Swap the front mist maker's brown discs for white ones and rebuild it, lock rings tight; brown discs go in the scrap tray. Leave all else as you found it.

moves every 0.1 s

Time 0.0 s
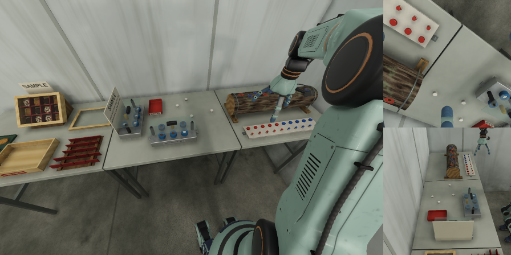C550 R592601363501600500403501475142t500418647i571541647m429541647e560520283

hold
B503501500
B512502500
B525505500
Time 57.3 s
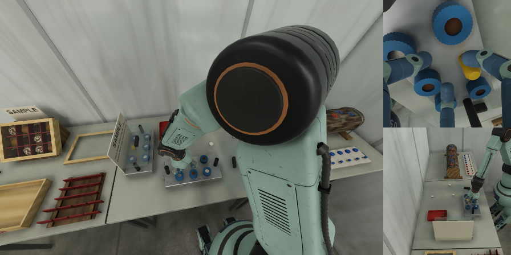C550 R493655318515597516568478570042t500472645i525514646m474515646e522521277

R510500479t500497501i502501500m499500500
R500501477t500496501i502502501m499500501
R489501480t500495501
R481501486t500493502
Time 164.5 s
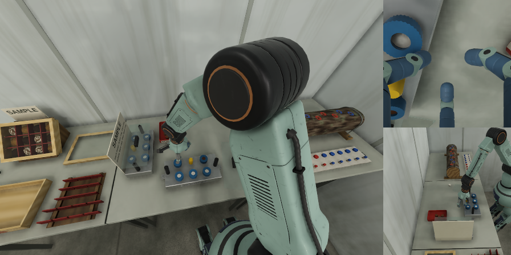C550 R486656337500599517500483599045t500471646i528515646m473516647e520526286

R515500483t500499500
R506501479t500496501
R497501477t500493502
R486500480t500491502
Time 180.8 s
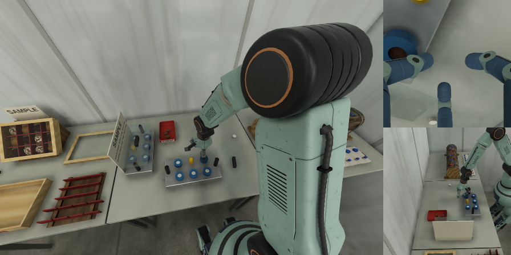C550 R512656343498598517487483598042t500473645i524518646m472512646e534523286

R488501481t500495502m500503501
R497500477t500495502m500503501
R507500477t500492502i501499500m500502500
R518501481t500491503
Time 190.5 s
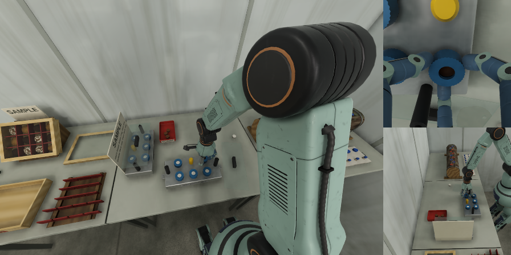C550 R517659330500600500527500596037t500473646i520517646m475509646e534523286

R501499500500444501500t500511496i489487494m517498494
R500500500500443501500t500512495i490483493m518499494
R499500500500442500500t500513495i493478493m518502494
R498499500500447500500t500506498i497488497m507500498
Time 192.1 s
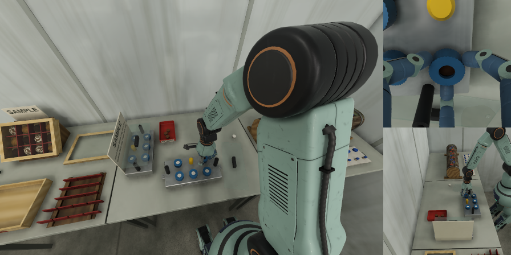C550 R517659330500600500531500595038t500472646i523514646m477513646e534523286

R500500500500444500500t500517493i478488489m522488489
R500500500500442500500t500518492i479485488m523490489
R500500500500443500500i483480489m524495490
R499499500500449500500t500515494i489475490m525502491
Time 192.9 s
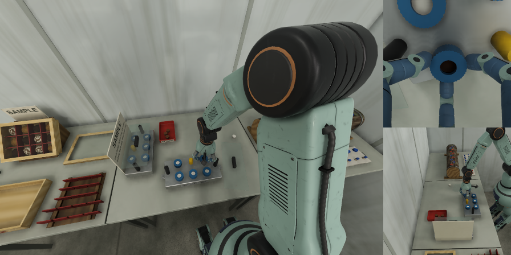C550 R517658331500600500422500563035t500473646i522518646m483511644e534523286

Rt500510496i492480493m508506498
Rt500513495i489476491m508498497
R499500496t500519492i485474488m511491495
R499497496t500520491i484473487m511490494
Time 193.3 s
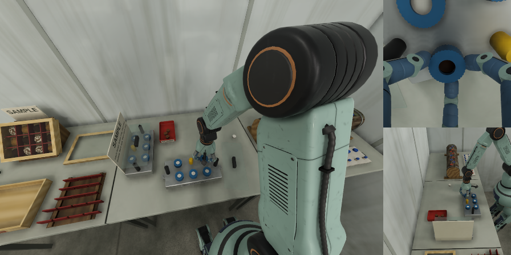C550 R517658331500600500422500563034t500472646i521517646m486514644e534523286

R500492496m510490494
R500485496i485473487m508491495
R500481499t500520493i486476489m503494498
R500480500t500522491i483475487m504493497
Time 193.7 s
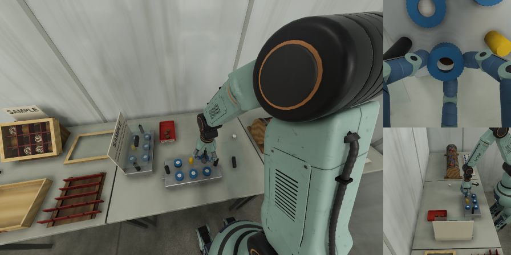C550 R517652330500600500422500563033t500469647i523514646m488512643e536520282

R500484501
Rm504493498
R500499500m503493498
hold
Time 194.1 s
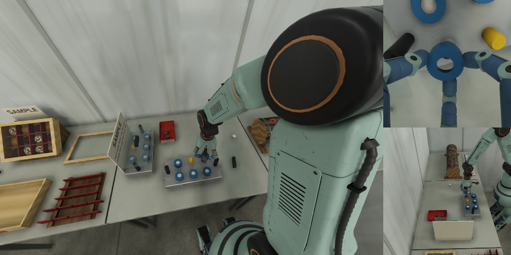C550 R517649330500600500422500563033t500469647i523514646m487511644e537518279

Rt500520492i486479489m499494499
R498502507t501517494i489482492m495496501
R495504519m494495501
R493506529t501518493i487482491m498496500
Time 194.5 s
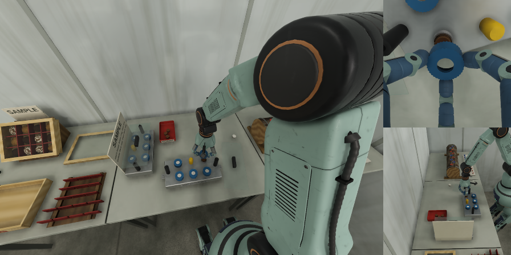C550 R515650335500600500422500563035t500469647i523514646m482507645e536520282

R492507534t501523490i485480489m504497497
R491507535t500525490i481480488m517494491
R491509535t500523490i481478487m513496493
R491513534t500522491
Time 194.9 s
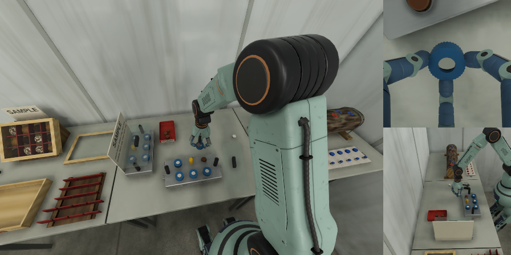C550 R512653349500600499423501563033t500471646i524515646m485507643e533527293

R492517531m509495495
R493523525
R495529518
R498527511
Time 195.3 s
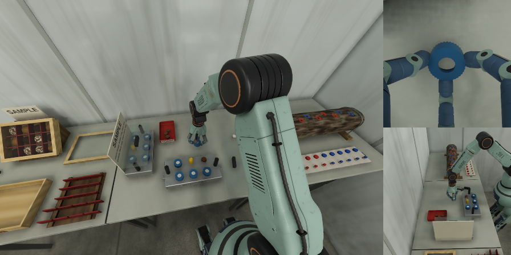C550 R509664360500600499422501563033t500471646i524515646m485507643e529537303

R499521505
R500515501m508495496
R500512499
R500508499
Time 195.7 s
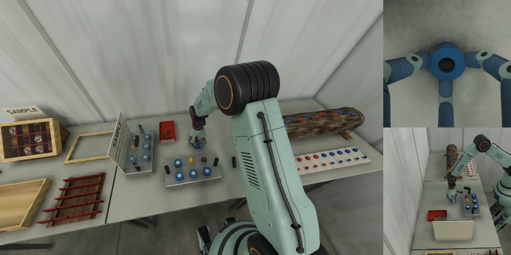C550 R509671361500600500422500563033t500471646i524515646m485507643e528542307

R500504500
hold
hold
Rt501516494i483487492m505496497
Rt500506498i495494498m502499499
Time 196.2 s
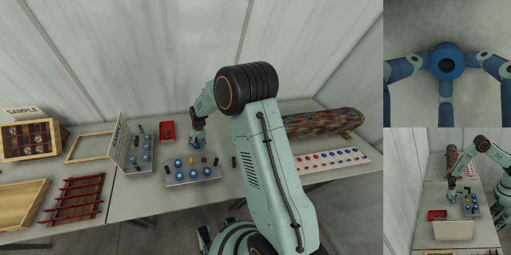C550 R509671361500600500422500563033t500471646i524515646m484507643e528543308

Rt500499500i501500500m499501500
Rt500497500i504500500m498502500
Rt500495500i505501500m496502500
Rt500492500i507502500m488508502
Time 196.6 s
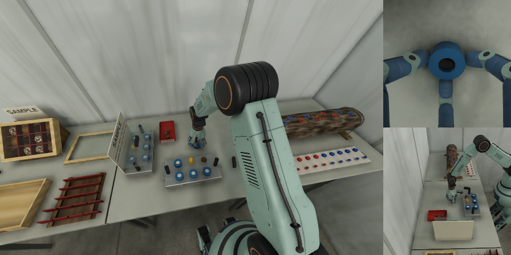C550 R509671361500600500422500563040t500467646i526517646m482508644e528543308

Rm488508502
Rt500499500i503501500m490507502
R500498500m495504501
R500490500m497503501
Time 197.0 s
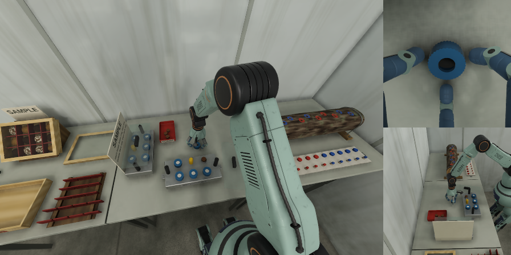C550 R509671361500600500422500563055t500463646i531519646m470516646e528542308

R501482498500499500500
R503478489500492500500
R505477479500483500500t500505500i495497500m505498500
R508476466500472500500t500504500i498498500m502499500
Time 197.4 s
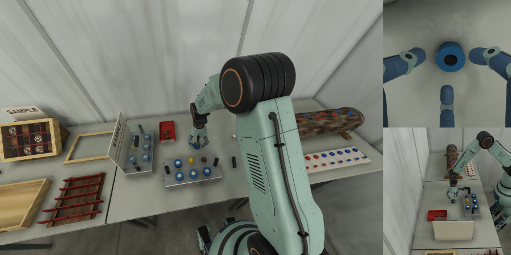C550 R510662356500600500415500553055t500465646i531518646m469518646e530535301

R511477456500464500500t500506499i493495498m508496498
R512477452500461500500t500504500i497498500m503498500
R512480454499464500500t500504500i496498500m503498500
R509485463499473500500t500503501i498499501m502499501
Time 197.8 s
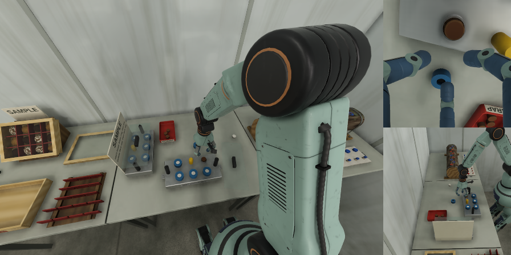C550 R515652337500600501400500501042t500471646i526515646m475515646e535522286

R506490474499484500500t500504501i497498501m503498501
R503495487499493500500i496498500m503498500
R501498497t500505498i493496498m506496498
Rt500513495i484491493m516491493
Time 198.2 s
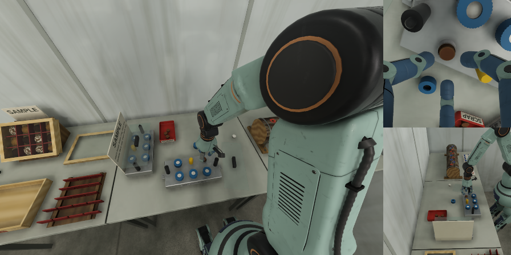C550 R517650330500600500401500485034t500475647i521513646m478513646e537518280

Rt500501500i500499500m501500500
R500502500t500497502i504502502m497502502
R500513500
R500523501500500499500t500497501
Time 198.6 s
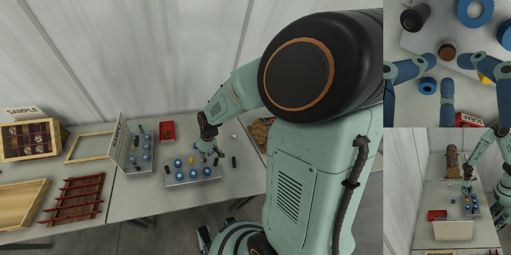C550 R517652330500600500401500486030t500476647i520511646m480512646e536520282

R500524501
R500519501
R500511500
hold
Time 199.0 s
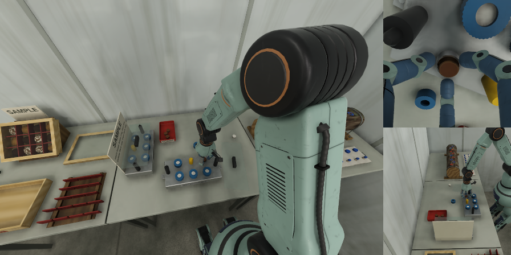C550 R517660330501600500401500486033t500476647i521512647m479512647e534524288

hold
R500500500t500505500i496498500m504497500
hold
Rt500505500i495498500m504497500
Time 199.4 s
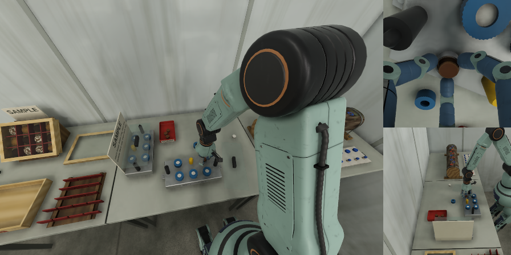C550 R517660330500600500401500486026t500480647i519511647m482510647e534524288

Rt500506500i498499500m505498500
Rt500502499i498499499m502499499
Rt500505498i494496497m506497497
R500500500t500505497i492495496m507496496
R500495500t500506498i492495497
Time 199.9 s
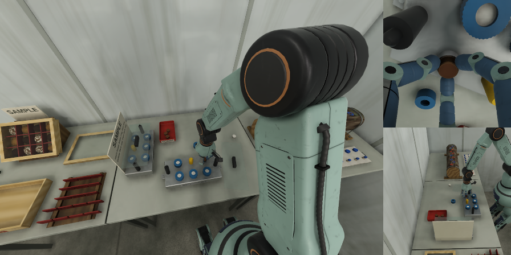C550 R517660330500600500401500486020t500482646i517510646m485509646e534523287

R500489500t500505498
R500481500i494497498m505497498
R500475500
R500476500
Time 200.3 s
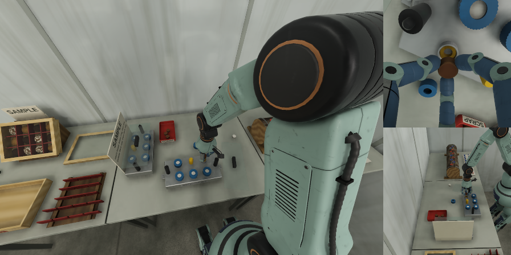C550 R517651330500600500401500486020t500483646i516510646m485509646e536520282

R500482499i494496497
R499490500
hold
R500500500
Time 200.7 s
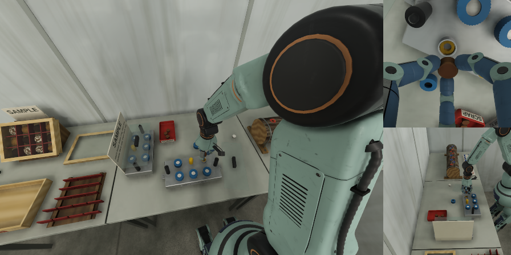C550 R517647330501600500401501486020t500483646i516509646m485509646e537518278

hold
R498500502t500505498m506497498
R488501512500502500500i493496497
R477502523500505500500
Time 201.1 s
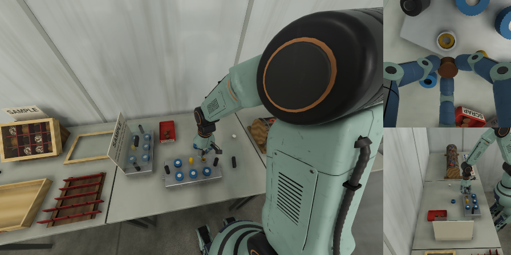C550 R513648334501600500401501488020t500483646i516509646m485509646e536519280

R465504534500509500500m506496497
R456505542500512501500
R453505545500514501500t500506497i493495496m507496496
R453505545500516500500t500507497i492495496m508496496
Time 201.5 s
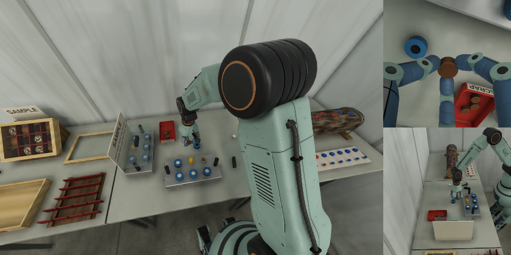C550 R495649352500600499400501507019t500483646i516509646m485508646e527528292

R453505545500516500500
R453505545501515501500
R454505546501515501500
R455505544501513500500
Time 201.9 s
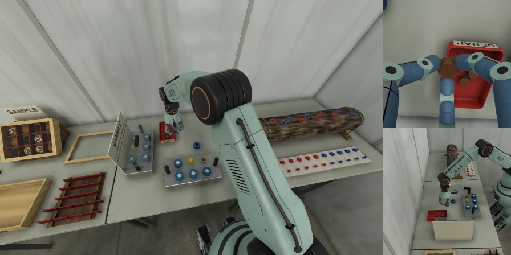C550 R477651369500600499404501527019t500483646i516509646m485508646e515546305

R464504534501509500500
R474503524501506501500
R487501514
hold
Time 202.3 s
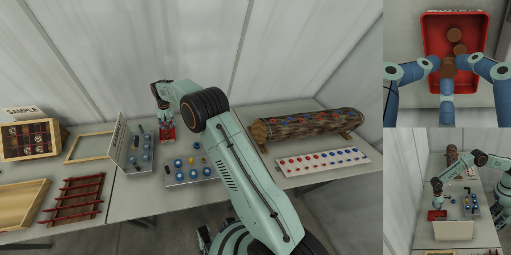C550 R465653380500600499407501537019t500483646i516509646m485508646e508560311

hold
hold
R500511500
R500522501
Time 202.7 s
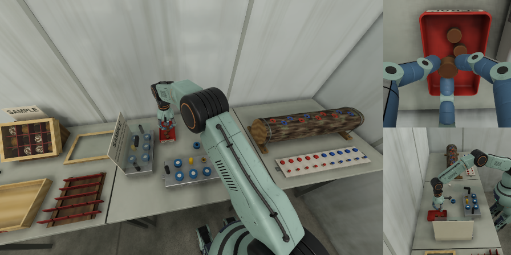C550 R465654381500600500407500537019t500483646i516509646m485508646e508561312

R501526501
R501524500
R500520500
R500517500
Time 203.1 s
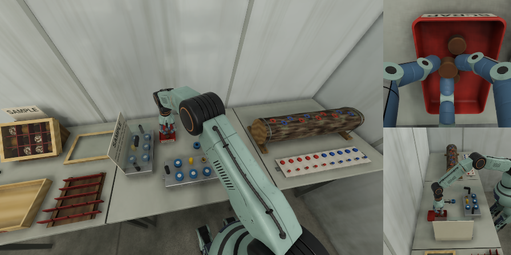C550 R465666381500600500407500537019t500483646i516509646m485508646e507566314

R500510500
R500504500t500505498i494496497m505497498
Rt500502499i498499499m502499499
Rt500499500i501501500m499501500
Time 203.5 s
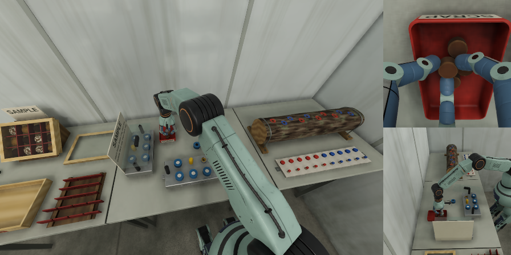C550 R465667381500600500407500537020t500482646i517510646m485509646e507567314

Rt500497500i503502500m497502500
Rt500496500m497502500
Ri502501500
Rt500497500
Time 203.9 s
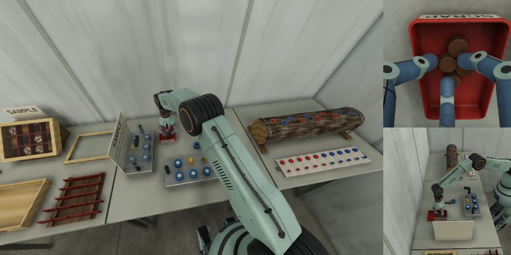C550 R465667381500600500407500537028t500478646i519511646m482511646e507567314

Rm498501500
R500498500
R500489500t500499500
R502480500
R509480499
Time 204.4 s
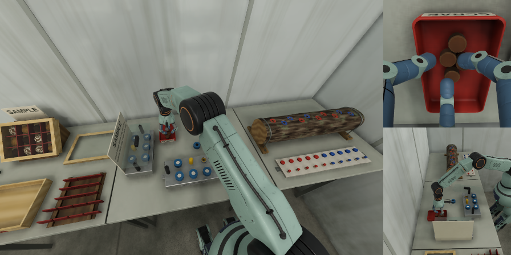C550 R466663381500600500407500537030t500477646i520511646m480511646e508565313

R519484499t500497500i503502500m497502500
R536490499
R551496499
R559500499
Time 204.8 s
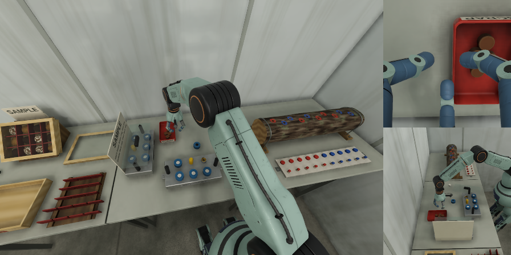C550 R480658380500600500407500537035t500474646i522513646m478513646e516555312

R561501499
R560502498
R560503498
R561503498
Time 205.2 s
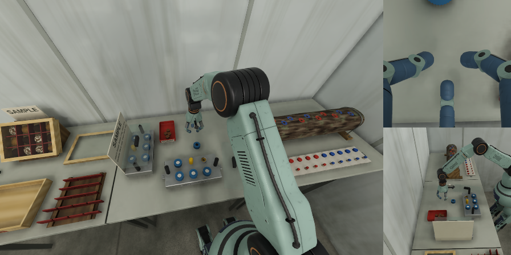C550 R507659379500600500407500536036t500474646i522513646m477513646e529547311

R560502499
R560502499
R560503498
R560503498500501500500
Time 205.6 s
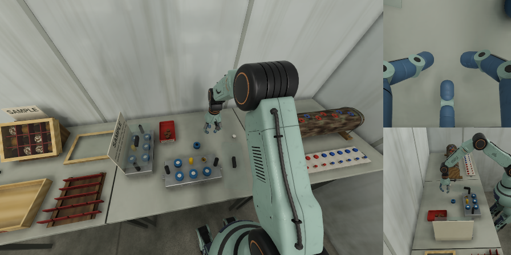C550 R534660378500600500407500536036t500474646i523513646m477513646e541543311

R560502499
R559503499
R556503499
R546502499
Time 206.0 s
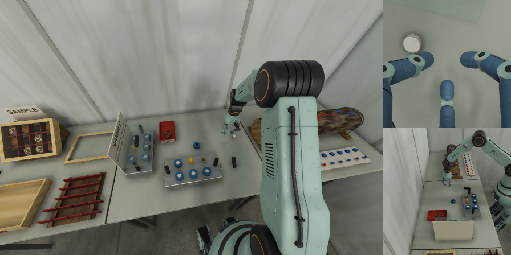C550 R560662378499600500407499537036t500474646i523513646m477513646e553543312

R532501499
R516500500
R504500500
hold
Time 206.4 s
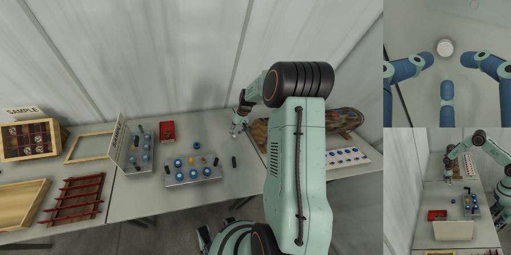C550 R569662378499600500407500537036t500474646i523513646m477513646e557543312

hold
hold
hold
R502512497t500501500i498499500m501499500
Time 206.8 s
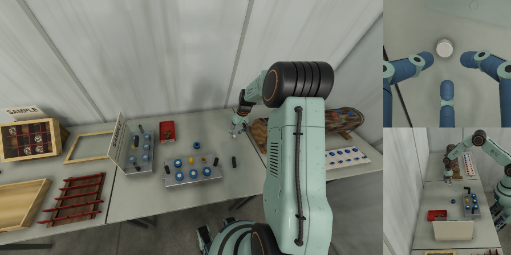C550 R568662377500600500407500537036t500474646i523513646m477513646e557543312

R504524494t500505498i494496498m506497498
R503525496t500501500i499499500m501499500
R501519499t500504499i495497498m505497498
R500511499t500499501i500500501m499500501
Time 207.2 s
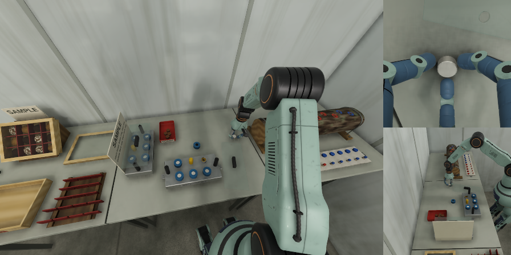C550 R570672376500600499407500537028t500477646i519511645m481511645e558548315

R500504500t500503499i495498499m504498499
Rt500498501i503502502m498501502
Ri503502501
Rt500502501i498499501m502499501
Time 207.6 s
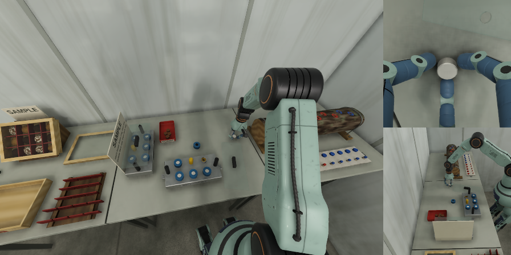C550 R570672376500600500407500537030t500476646i520512646m480511646e558548316

hold
Rt500504500m504498500
Rt500505500i496497500m504498500
Ri497498500m504498500
Rt500501500i499500500m501500500
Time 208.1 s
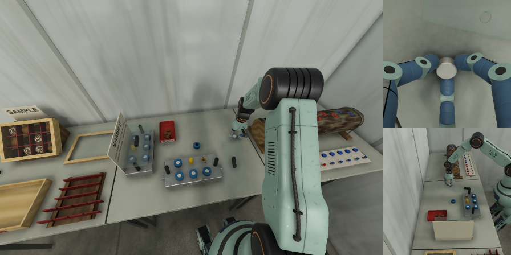C550 R570672376500600500407500537021t500481647i515509647m484509647e558548316

Rt500503498i495497497m504497497
Rt500506497i491495495m508495495
R500499500t500507497i490494495m510494495
R500491500t500507497m509495496
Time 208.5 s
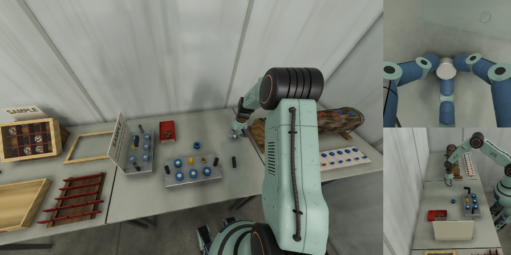C550 R570672376500600499407500537019t500481646i514508646m485509646e558548315

R500483500
R500479500i492495496
R500481500
R500489500
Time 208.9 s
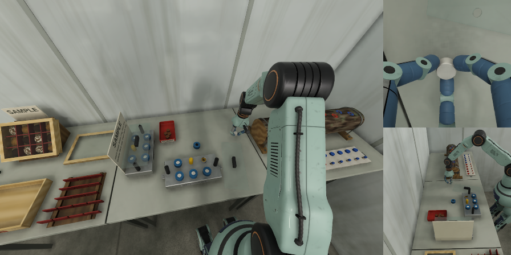C550 R570664376500600500407500537019t500481646i514508646m485509646e558544312

R500497500
hold
hold
R490497491500498500500
R478493481500495500500
